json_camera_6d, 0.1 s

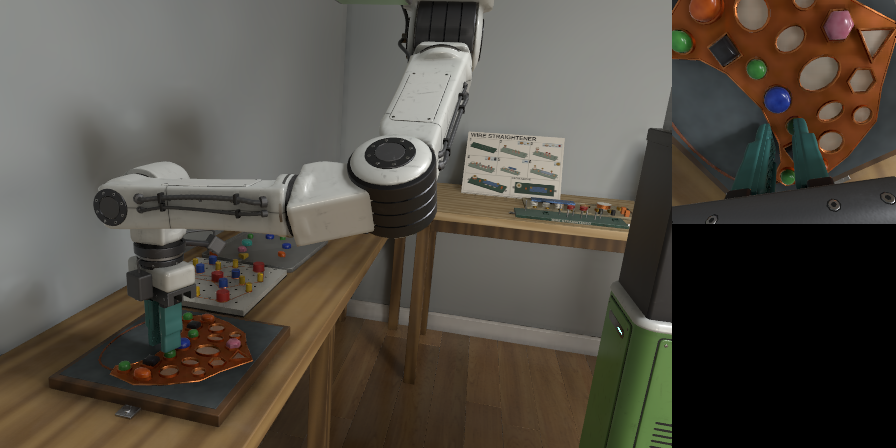R -255 170 767, -5 96 27, 80 20 -57, 20. Base. Camera 431, 5 -96 -27
{"arm": {"position": [-0.255, 0.170, 0.767], "rotation": [0.599, -0.190, 0.778, 0.799, 0.198, -0.567], "gripper": 0.020}, "base": [0.000, 0.000, 0.000]}

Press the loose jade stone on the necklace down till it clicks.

{"arm": {"position": [-0.258, 0.176, 0.770], "rotation": [0.599, -0.191, 0.778, 0.799, 0.198, -0.567], "gripper": 0.020}, "base": [0.000, 0.000, 0.000]}
